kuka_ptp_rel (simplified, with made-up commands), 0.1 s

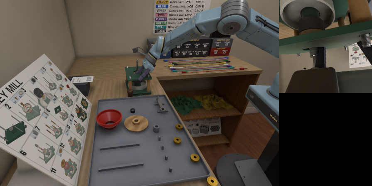R joints -11 62 -43 77 80 52 80, 787 -95 105, 62 16 -77, -24 97 0, 65. Torso joints 581. Camera 710 713 451, 8 -86 -50, -100 -9 0

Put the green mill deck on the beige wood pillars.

PTP_REL {A1 0.01, A2 0.02, A3 0.08, A4 0.11, A5 0.19, A6 -0.05, A7 -0.20}
GRIP(55.6)
